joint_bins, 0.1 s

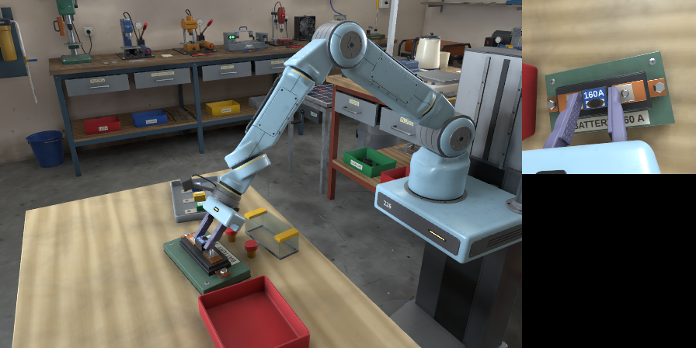R joints 9 49 9 93 -63 -4 -129, 748 -10 911, 66 12 -74, 17 -99 -1, 37. Torso joints 527. Base. Camera 945 729 1399, -38 -82 -42, -90 43 -2

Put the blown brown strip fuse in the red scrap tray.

128 128 128 128 128 128 128 0 128 128 128 128
